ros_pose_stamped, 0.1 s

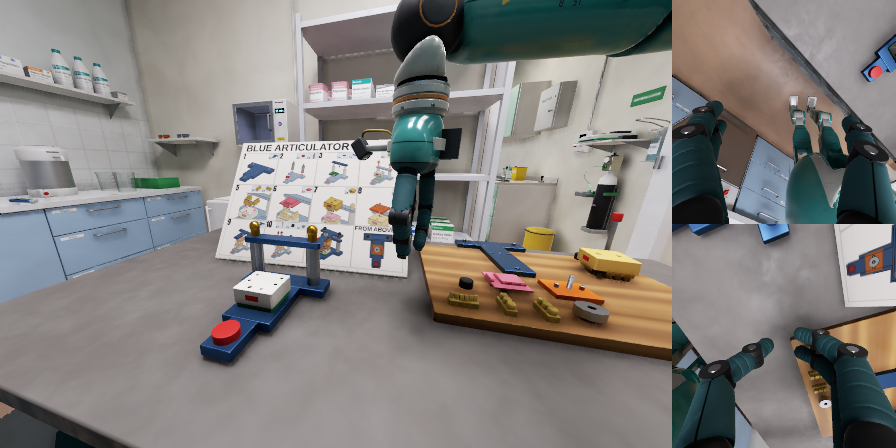R 407 -235 113, 0 1 -100, 59 -81 -1, 22, tips 0 -20 145, 12 19 147, -12 19 147. L 398 227 232, 0 0 -100, 0 -100 0, 126, tips 0 75 145, 12 -74 147, -12 -74 147. Base. Head -24 14. Camera 193 -38 206, 88 -39 -25, -41 -91 0
right_pose: {position: {x: 0.4072, y: -0.2352, z: 0.1127}, orientation: {x: -0.951, y: -0.308, z: 0.000, w: 0.006}}
right_gripper: {position: 0.0221}
right_thumb: {thumb_x: 0.0000, thumb_y: -0.0202, thumb_z: 0.1454}
right_index: {index_x: 0.0115, index_y: 0.0190, index_z: 0.1467}
right_middle: {middle_x: -0.0115, middle_y: 0.0191, middle_z: 0.1469}
left_pose: {position: {x: 0.3978, y: 0.2273, z: 0.2320}, orientation: {x: 1.000, y: 0.001, z: -0.001, w: 0.001}}
left_gripper: {position: 0.1261}
left_thumb: {thumb_x: 0.0000, thumb_y: 0.0751, thumb_z: 0.1454}
left_index: {index_x: 0.0115, index_y: -0.0741, index_z: 0.1465}
left_middle: {middle_x: -0.0115, middle_y: -0.0741, middle_z: 0.1465}
base: {forward: 0.0000, left: 0.0000, turn_left: 0.000}
head: {pan: -0.419, tilt: 0.250}

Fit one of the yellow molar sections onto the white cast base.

right_pose: {position: {x: 0.3935, y: -0.2610, z: 0.1057}, orientation: {x: -0.984, y: -0.177, z: 0.002, w: 0.002}}
right_gripper: {position: 0.0226}
right_thumb: {thumb_x: 0.0000, thumb_y: -0.0207, thumb_z: 0.1455}
right_index: {index_x: 0.0115, index_y: 0.0187, index_z: 0.1468}
right_middle: {middle_x: -0.0115, middle_y: 0.0194, middle_z: 0.1470}
left_pose: {position: {x: 0.3979, y: 0.2275, z: 0.2319}, orientation: {x: 1.000, y: 0.001, z: -0.001, w: 0.001}}
base: {forward: -0.0001, left: 0.0002, turn_left: 0.000}
